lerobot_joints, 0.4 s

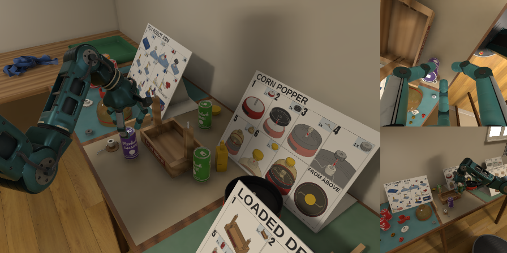R joints -48 14 109 -28 -91 -143, 392 270 960, 2 1 -100, -100 -5 -2, 36, tips 0 -26 153, 23 13 153, -23 13 152. Torso joints 764. Base. Camera 275 -392 1455, 34 72 -60, 90 -44 -1
{"j1.pos": -48.2, "j2.pos": 13.8, "j3.pos": 109.4, "j4.pos": -27.7, "j5.pos": -91.0, "j6.pos": -143.1, "grip.pos": 24, "thumb_x.pos": 0.0, "thumb_y.pos": -26.4, "thumb_z.pos": 152.6, "index_x.pos": 22.6, "index_y.pos": 13.1, "index_z.pos": 152.6, "middle_x.pos": -22.6, "middle_y.pos": 13.1, "middle_z.pos": 152.3, "t1.pos": 763.9, "forward.pos": 0.0, "left.pos": 0.0, "turn_left.pos": 0.0}

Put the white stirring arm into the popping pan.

{"j1.pos": -60.0, "j2.pos": 17.8, "j3.pos": 98.0, "j4.pos": -26.8, "j5.pos": -84.4, "j6.pos": -140.6, "grip.pos": 24, "thumb_x.pos": 0.0, "thumb_y.pos": -26.5, "thumb_z.pos": 152.6, "index_x.pos": 22.4, "index_y.pos": 12.7, "index_z.pos": 152.8, "middle_x.pos": -23.1, "middle_y.pos": 12.9, "middle_z.pos": 152.5, "t1.pos": 763.9, "forward.pos": 0.0, "left.pos": 0.0, "turn_left.pos": 0.0}
